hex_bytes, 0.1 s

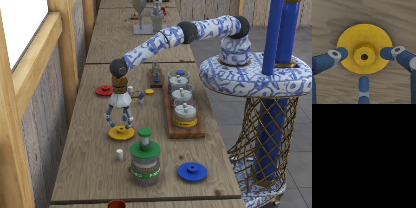R -143 910 1540, 1 100 1, -27 1 -96, 56, tips 0 -36 147, 31 18 146, -31 18 147. Base. Camera 1749, 0 47 88, 100 0 0

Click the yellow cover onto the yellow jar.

8008008008008008009BF800800800800800800800800800800800800
